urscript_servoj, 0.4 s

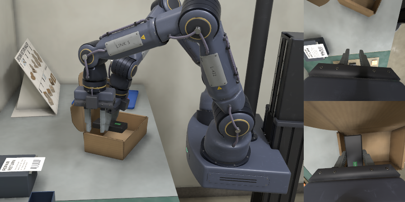R joints -26 48 17 95 -51 56 87, 459 43 104, 23 -6 -97, -26 -97 0, 49. L joints 7 22 13 96 -27 67 -73, 463 236 180, 0 0 -100, -100 0 0, 31. Torso joints 487. Base. Camera 240 1164 632, 6 -93 -36, -100 -8 4
servoj([-0.4538, 0.8297, 0.3030, 1.6624, -0.8862, 0.9692, 1.5219]) # right
rq_move(140) # right
servoj([0.1179, 0.3889, 0.2335, 1.6757, -0.4782, 1.1669, -1.2654]) # left
rq_move(184) # left
set_torso([0.487])
set_base([0.000, 0.000, 0.0000])

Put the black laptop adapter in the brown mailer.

servoj([-0.4531, 0.9720, 0.2262, 1.6951, -1.0087, 0.8123, 1.6432]) # right
rq_move(163) # right
servoj([0.1174, 0.3868, 0.2341, 1.6751, -0.4774, 1.1694, -1.2657]) # left
set_torso([0.486])
set_base([0.000, 0.000, -0.0001])
